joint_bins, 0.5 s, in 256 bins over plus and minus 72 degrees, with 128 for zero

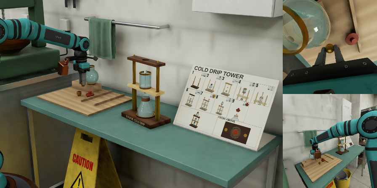R joints -17 7 103 0 71 -164, 683 187 861, 0 0 -100, 1 -100 0, 26. Camera -262 -1679 1466, 56 77 -31, 81 -59 0

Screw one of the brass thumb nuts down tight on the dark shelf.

128 128 128 128 129 128 0
